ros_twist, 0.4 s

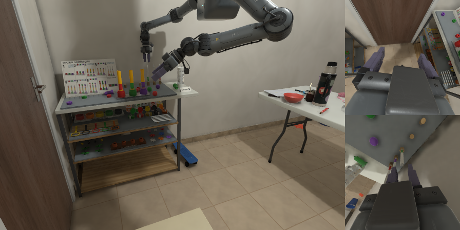R 457 -574 1064, 0 0 -100, 91 -42 0, 30. L 357 320 1123, 78 0 -62, 0 -100 0, 94. Base. Camera 326 1249 1326, -5 -91 -41, -100 6 0

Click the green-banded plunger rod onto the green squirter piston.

right_twist: {linear: {x: -0.001, y: 0.000, z: -0.005}, angular: {x: 0.00, y: 0.00, z: 0.00}}
right_gripper: {position: 0.030}
left_twist: {linear: {x: 0.000, y: 0.000, z: 0.000}, angular: {x: 0.00, y: 0.00, z: 0.00}}
left_gripper: {position: 0.094}
cmd_vel: {linear: {x: 0.000, y: 0.000}, angular: {z: 0.000}}
